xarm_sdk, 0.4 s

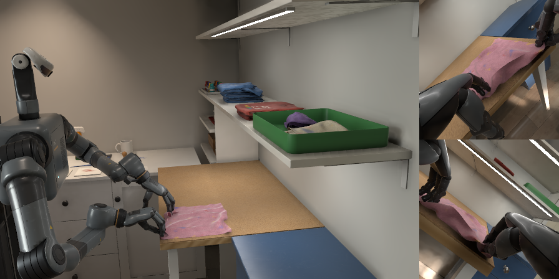R 442 -57 859, 61 0 -79, 79 -1 61, 0, tips 15 43 123, 24 50 125, 6 48 124, -13 48 121. L 444 143 850, -5 2 -100, -97 22 5, 80, tips 16 1 124, 28 -95 125, 6 -96 124, -17 -95 121. Base. Camera 399 -1322 1463, 18 96 -22, 98 -19 -4
right.set_servo_cartesian([442.3, -57.3, 858.6, 142.3, -0.3, 89.6])
right.set_gripper_position(0)
right.move_thumb(14.9, 42.8, 123.1)
right.move_index(23.7, 49.6, 124.7)
right.move_middle(5.6, 47.8, 124.4)
right.move_ring(-12.6, 47.7, 121.1)
left.set_servo_cartesian([443.5, 142.5, 849.7, 177.2, 0.7, -103.0])
left.set_gripper_position(708)
left.move_thumb(16.5, 1.3, 123.5)
left.move_index(28.0, -94.7, 124.6)
left.move_middle(5.6, -95.5, 124.4)
left.move_ring(-16.9, -95.1, 121.3)
base.move(0.0, 0.0, 0.0)

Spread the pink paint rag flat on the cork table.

right.set_servo_cartesian([442.2, -57.2, 858.7, 142.3, -0.3, 89.6])
right.move_thumb(21.2, 72.3, 108.4)
right.move_index(21.8, 29.9, 115.1)
right.move_middle(5.6, 38.9, 119.8)
right.move_ring(-12.7, 47.6, 121.1)
left.set_servo_cartesian([429.6, 149.9, 848.3, 176.9, 0.8, -102.9])
left.set_gripper_position(695)
left.move_thumb(16.7, 1.2, 123.6)
left.move_index(28.5, -94.9, 124.8)
left.move_middle(5.6, -92.8, 125.3)
left.move_ring(-16.7, -95.3, 121.3)
base.move(-0.1, 0.0, 0.0)
